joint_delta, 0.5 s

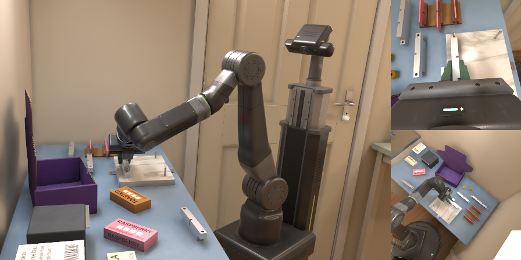R joints 16 26 88 -40 80 115, 426 -303 46, -31 -57 -76, -88 48 0, 16. Torso joints 220. Base. Camera 1125 685 487, -69 -67 -26, -71 70 7

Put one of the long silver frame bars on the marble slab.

R501504503500495504512 B500500500
